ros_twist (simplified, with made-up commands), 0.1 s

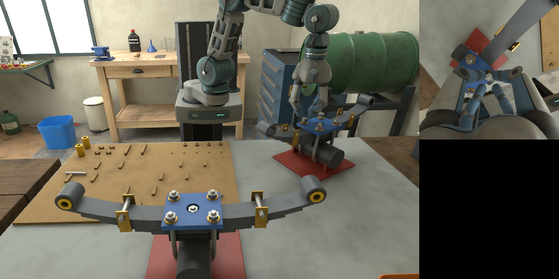R 469 344 187, 0 0 -100, -91 -42 0, 25, tips 0 -22 158, 21 0 157, 0 22 157, -22 0 158. Base. Camera 1216 36 487, -89 1 -46, 2 100 -2

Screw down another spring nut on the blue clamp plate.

twist: {linear: {x: -0.002, y: -0.001, z: -0.093}, angular: {x: 0.07, y: -0.05, z: 0.45}}
gripper: {position: 0.025}
thumb: {thumb_x: 0.000, thumb_y: 0.000, thumb_z: 0.000}
index: {index_x: 0.000, index_y: 0.000, index_z: 0.000}
middle: {middle_x: 0.000, middle_y: 0.000, middle_z: 0.000}
ring: {ring_x: 0.000, ring_y: 0.000, ring_z: 0.000}
cmd_vel: {linear: {x: 0.000, y: 0.000}, angular: {z: 0.00}}
